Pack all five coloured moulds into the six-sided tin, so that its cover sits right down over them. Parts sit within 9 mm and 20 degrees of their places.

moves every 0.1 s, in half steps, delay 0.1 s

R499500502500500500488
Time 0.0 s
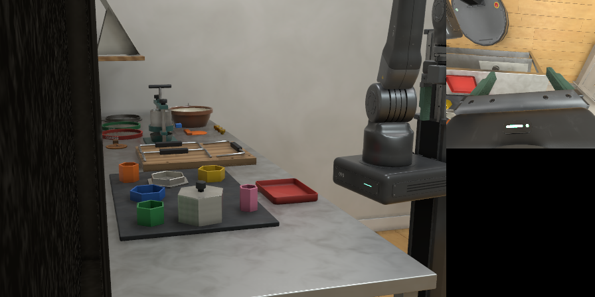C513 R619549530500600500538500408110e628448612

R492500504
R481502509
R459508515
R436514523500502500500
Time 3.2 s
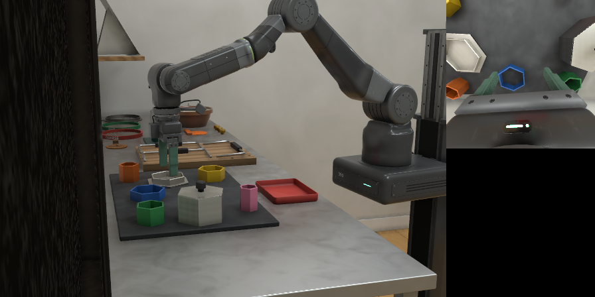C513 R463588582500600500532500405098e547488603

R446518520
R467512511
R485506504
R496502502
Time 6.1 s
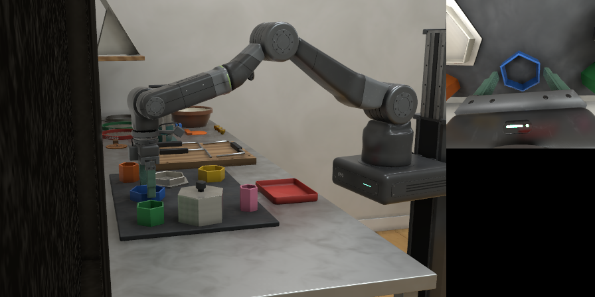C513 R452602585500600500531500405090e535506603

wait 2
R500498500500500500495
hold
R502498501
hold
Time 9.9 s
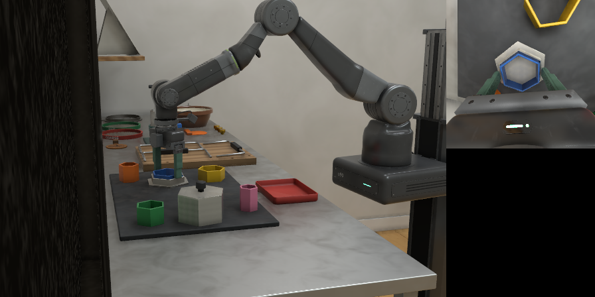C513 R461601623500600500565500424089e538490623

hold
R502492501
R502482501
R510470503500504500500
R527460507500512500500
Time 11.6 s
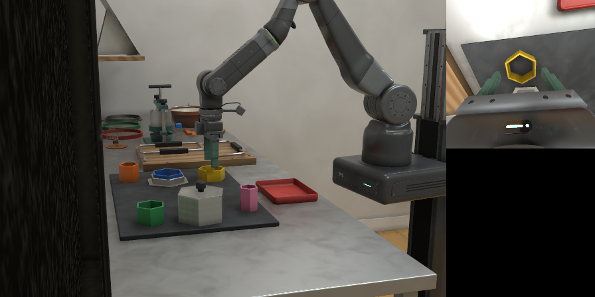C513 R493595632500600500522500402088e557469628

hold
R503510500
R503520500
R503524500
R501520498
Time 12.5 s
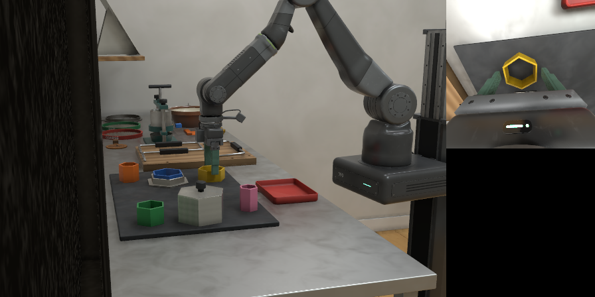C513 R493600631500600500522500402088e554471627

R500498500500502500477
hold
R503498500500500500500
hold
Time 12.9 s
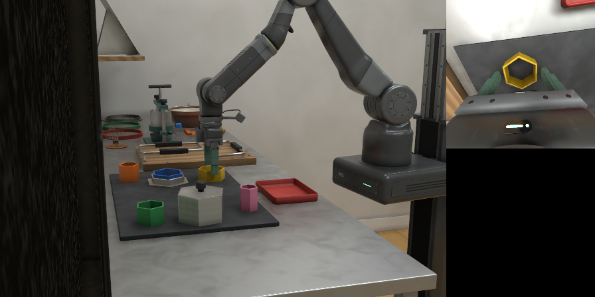C513 R493600631500600500521500402085e554471627

hold
hold
hold
R502498501500500500495
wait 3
R501488498
R498474499
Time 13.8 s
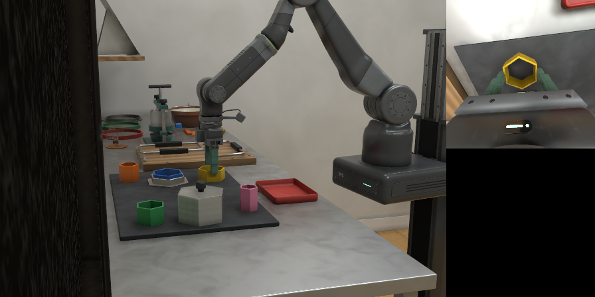C513 R493600631500600500522500402069e554471627

R487456498500492500500
R470446493500482500500
R443450483500474500500
R419462476500470500500
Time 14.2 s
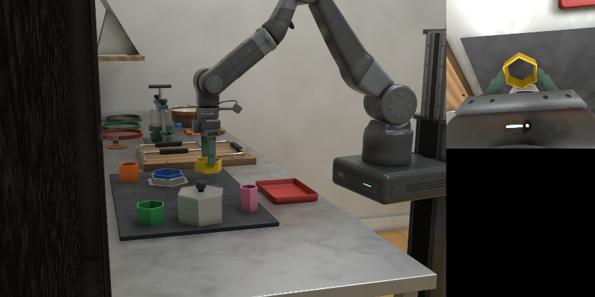C513 R489592631500600500528500404069e557469628

R408478473500468500500
R408490473500466500500
R422500478499466502500
R439510483499468502500
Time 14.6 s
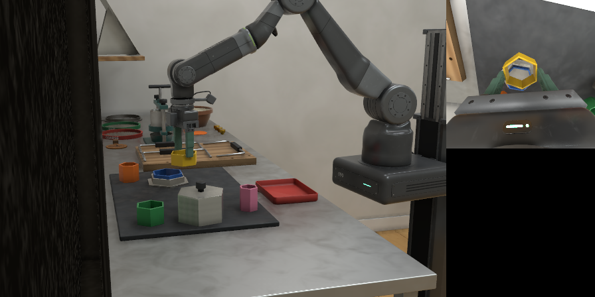C513 R470586625501600500550500413069e548477625

R464514491500476503500
R484516495502484501500
hold
R501502498500498500500
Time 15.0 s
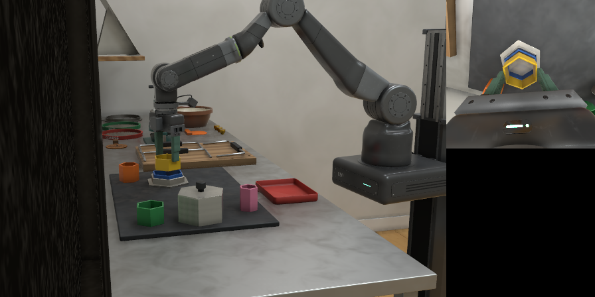C513 R461589623500600500565500424069e542485624

R503498500
hold
R503500500
R503504500
R503512500
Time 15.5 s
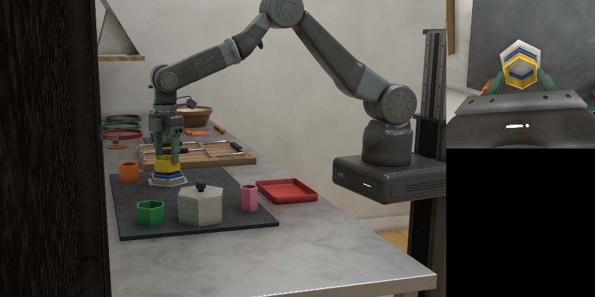C513 R461590623500600500566500425069e542485624

R502522501
R502530501
R503528500
R503522500
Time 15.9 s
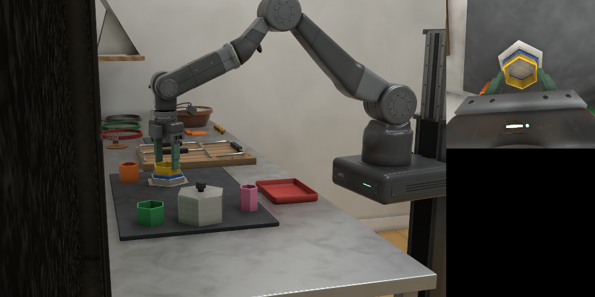C513 R461595623500600500566500425069e540487623

R501514498
R503508500
hold
hold
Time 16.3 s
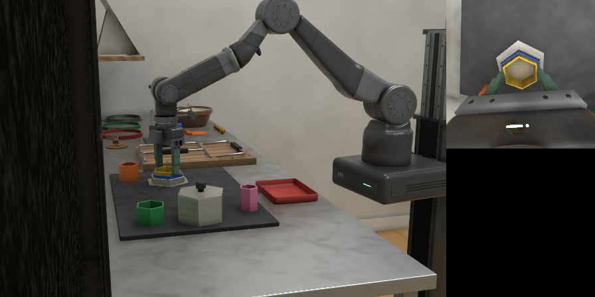C513 R461598623500600500566500425069e539489623

R502500501500500500510
R502500501500500500509
hold
hold
hold
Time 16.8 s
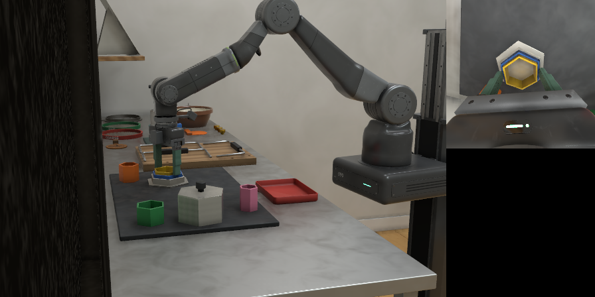C513 R461598623500600500566500425079e539489623

hold
R503492500
R503480500
R503470490
R500466473500502500500
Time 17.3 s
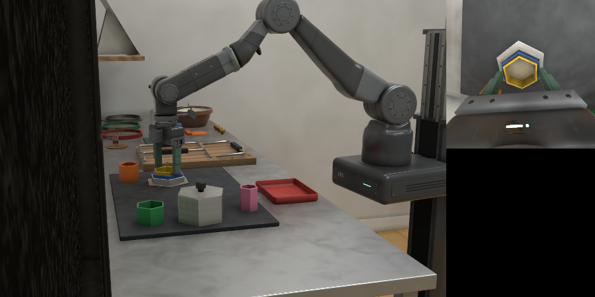C513 R461597623500600500566500425078e540488623

R500470446
R500476418500502500500
R500484401
R500492394500502500500
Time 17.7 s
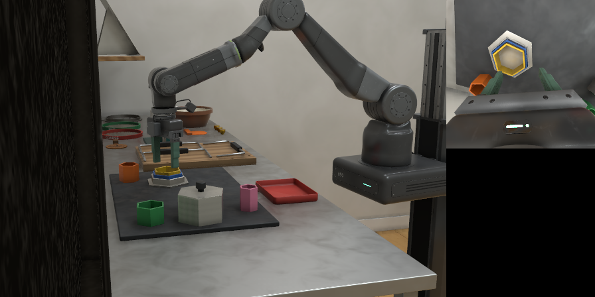C513 R461591612500600500565500424078e542487618

R499496393500504500500
R499496393
R500498394499502502500
R500498394499502502500
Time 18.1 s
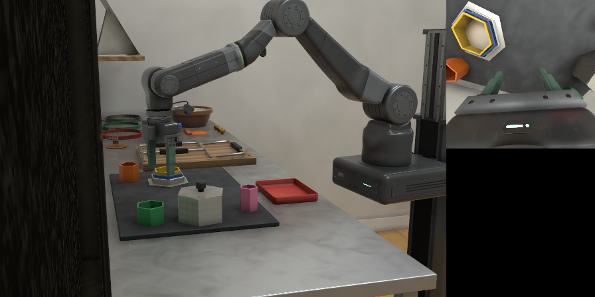C513 R460590589500600500563500422078e542492606

R499500393500502500500
R499502393500502500500
R500502394
R499502396497502500500
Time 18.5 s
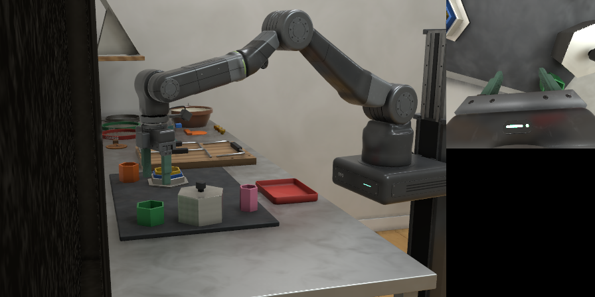C513 R460590566500600501562500421078e542500594

R500504404497504500500
R500506421
R499506443500502500500
R500508466
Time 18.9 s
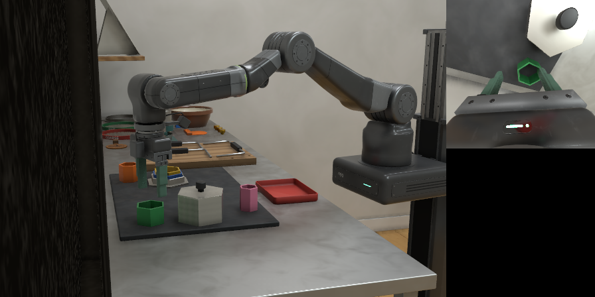C513 R459591545500600500560500420078e542514583

R502506484
hold
hold
R502498501
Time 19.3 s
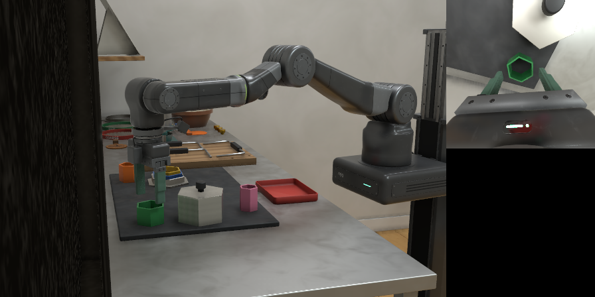C513 R459592540500600500560500420078e542520580

hold
hold
R500510503
R500520503
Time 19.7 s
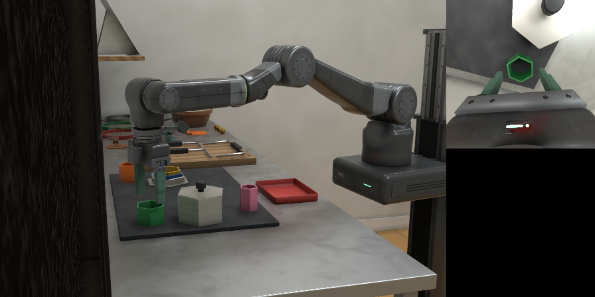C513 R459593540500600500560500420078e542520580

R500524503
R502518501
R502510501
hold
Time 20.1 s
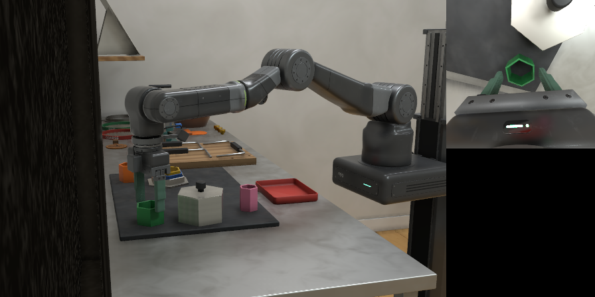C513 R459597540500600500560500420078e541522580

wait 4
R502498504
hold
hold
hold
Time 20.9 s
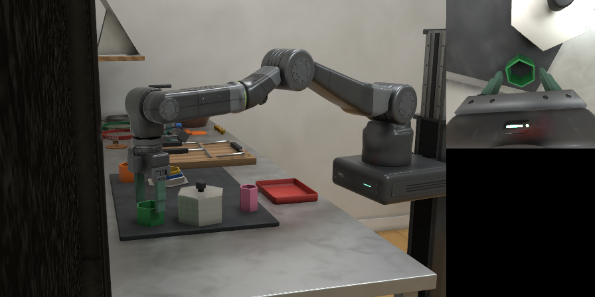C513 R459598540500600500560500420078e541522580

R503498502500500500477
hold
hold
hold
hold
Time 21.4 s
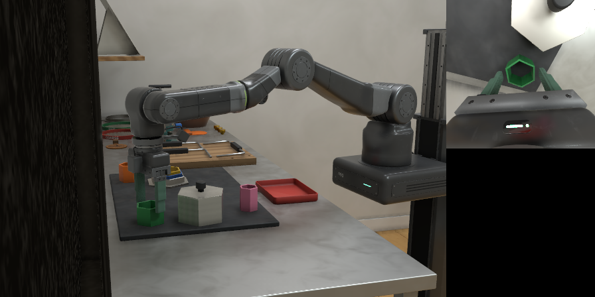C513 R459598540500600500560500420075e541522580

hold
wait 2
R502498501500500500495
hold
hold
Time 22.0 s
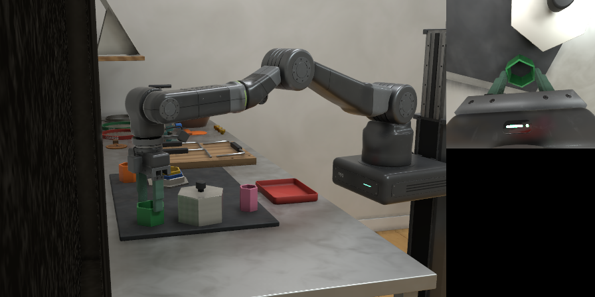C513 R459598540500600500560500420059e541522580

R501488506
R502478511
R503472537
R504474562
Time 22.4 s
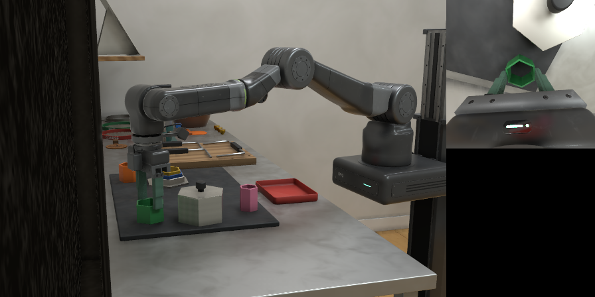C513 R459596541500600500560500420059e541521581

R502474586499498502500
R504476597
R504478604500498500500
R505480605501496498500
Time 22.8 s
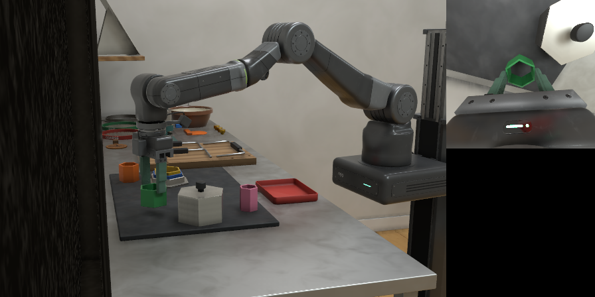C513 R460591557500600500561500420059e543505590

R504482604
R504480604500498500500
R504482604500498500500
R505484605500498500500
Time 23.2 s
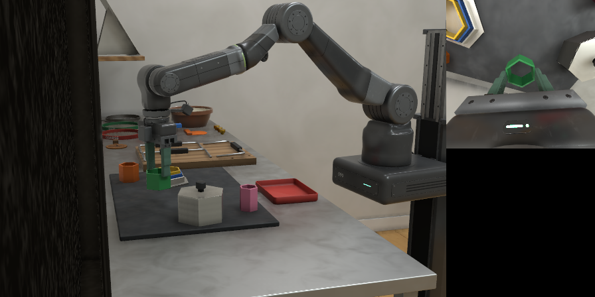C513 R460587579500600500562500422059e543493602

R504486604500498500500
R504486604502496501500
R505488602
R506492598500498500500
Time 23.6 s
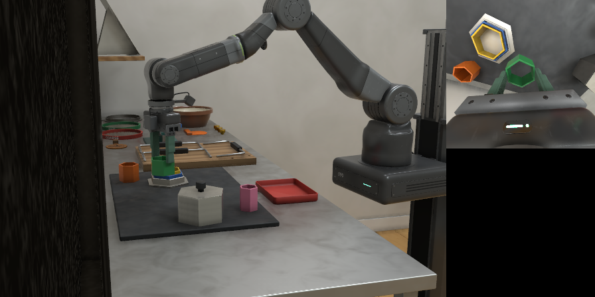C513 R461584602500600500564500423059e544486614

R503498584501498498500
R502504568501498498500
R501508543500498500500
R504510522
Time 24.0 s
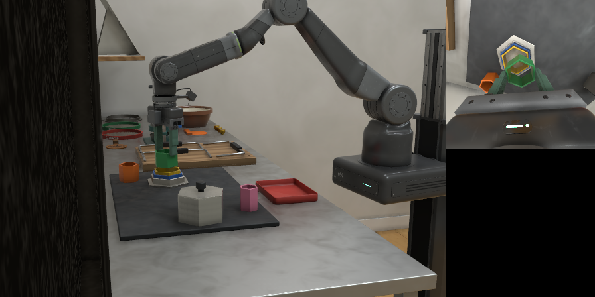C513 R461584620501600500565500424059e544483623

R504506508
hold
hold
hold
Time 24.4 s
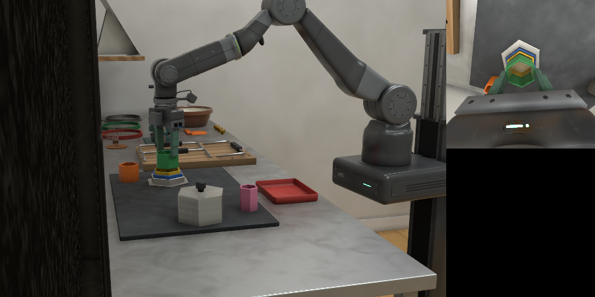C513 R461586623500600500566500424059e543483624

hold
R501498498
R502498497
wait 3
R501506498
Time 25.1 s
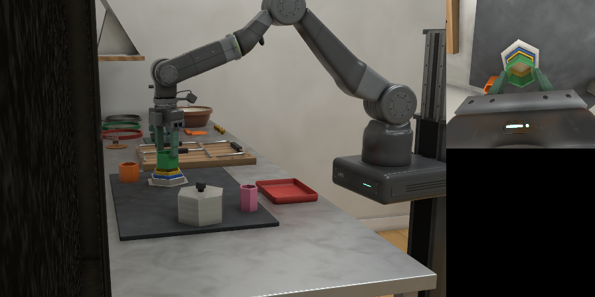C513 R461586623500600500566500424059e543483624

R501516498
R503530500
R502538501
R502536501
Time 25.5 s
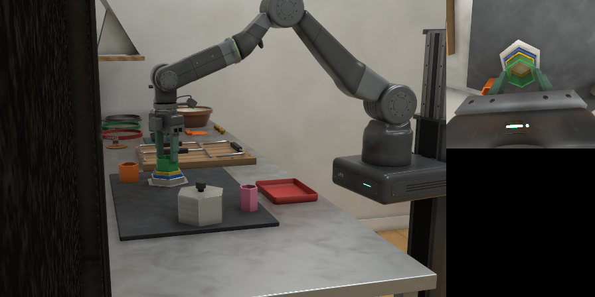C513 R461590623500600500566499424059e542485624

R503526500
R503516500
R503510500
hold
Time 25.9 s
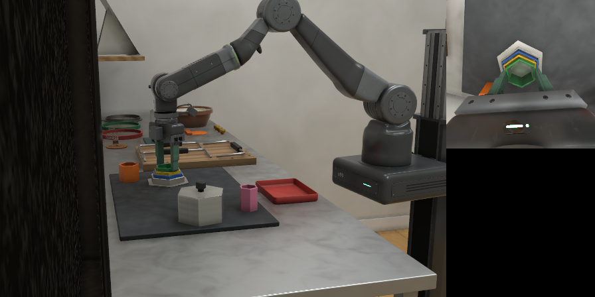C513 R461596623500600500566500424059e540487623

hold
R503500500500500500510
R503500500500500500509
hold
hold
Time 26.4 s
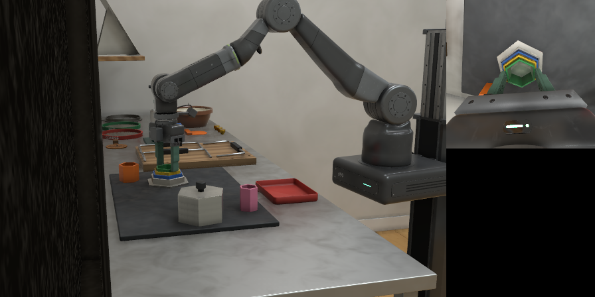C513 R461596623500600500566500425069e540488623

hold
R502490501
R500482500500502500500
R497470500500508500500
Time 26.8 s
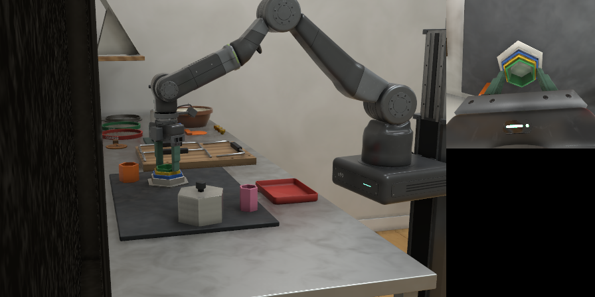C513 R461595623500600500565500424068e540488623

R490464503500516500500
R473466507500526500500
R451474509500532500500
R433486513500534500500
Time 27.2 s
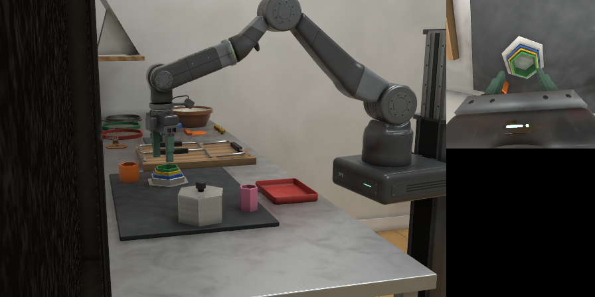C513 R457589624500600500554500416068e540487624

R424494516502532501500
R425500518502532501500
R432504515500534500500
R446506513499534502500
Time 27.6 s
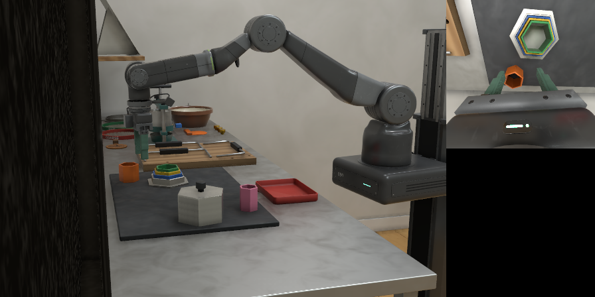C513 R441588627501600500531500405068e531501625

R460508508499532502500
R476508505500524503500
R489510502502516501500
R497502500500508500500
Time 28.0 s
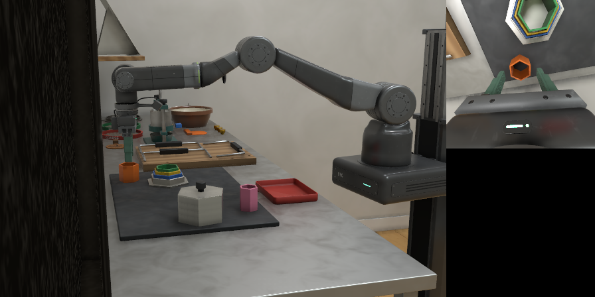C513 R433590629500600500511500401068e525515626

hold
hold
R503500500
hold
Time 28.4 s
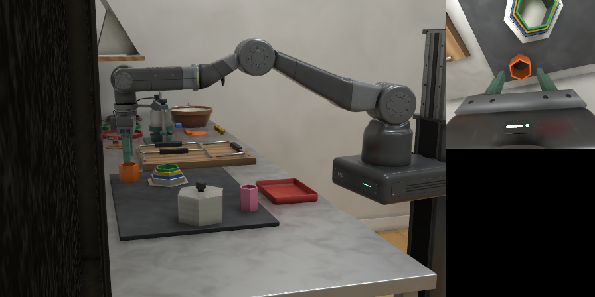C513 R432590629500600500509500400068e524517626

hold
R503508500
R504520498
R504524498
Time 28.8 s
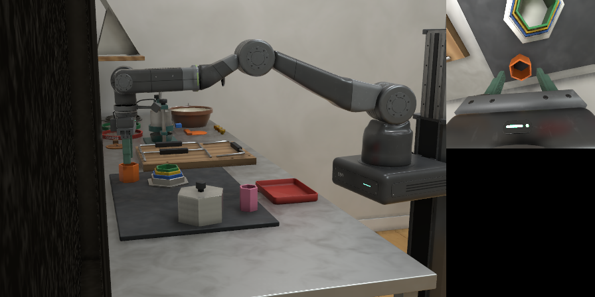C513 R432592629500600500509500400068e524517626

R503518500
R503510500
R503502500
hold
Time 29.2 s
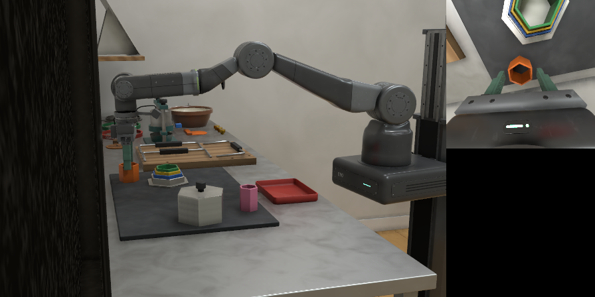C513 R432596629500600500509500400068e523519626

hold
R503498500500500500477
hold
hold
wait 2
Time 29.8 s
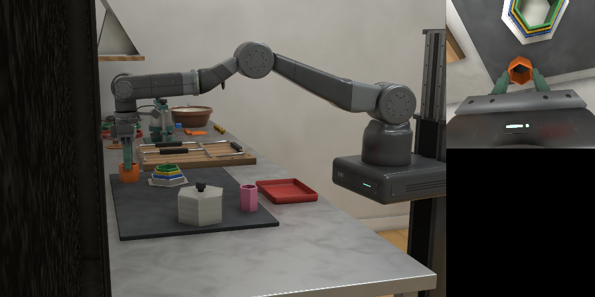C513 R432596629501600500509500400049e523519626

hold
R503496500500500500495
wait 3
R503488500
R503472500502502501500
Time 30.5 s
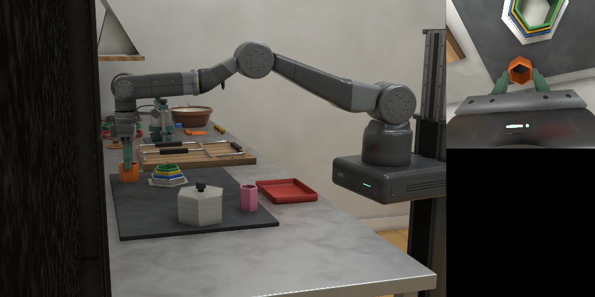C513 R432596629501600500509500400049e523519626

R510450497500508503500
R521434495500514500500
R544430490500520500500
R565444485500524500500
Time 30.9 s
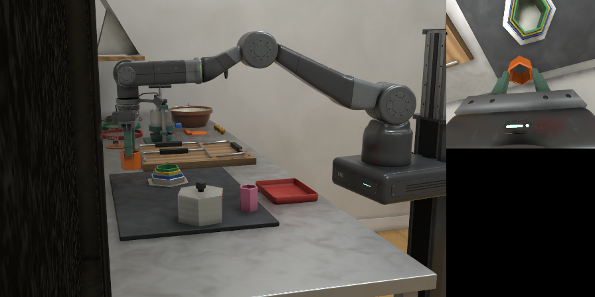C513 R435585628500600500501500400049e526512626

R586466481500528500500
R595488478500528500500
R588502480500528500500
R572508486500526497500
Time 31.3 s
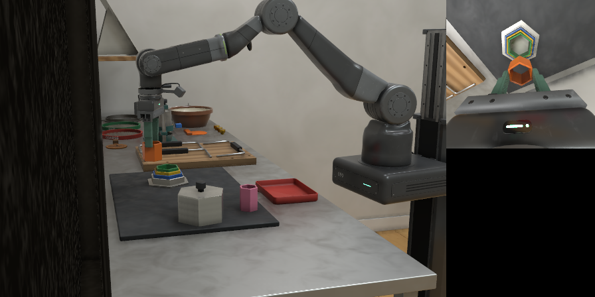C513 R453579624499600500481500402049e538489625

R546512491500520497500
R525510496500514500500
R511506498
hold
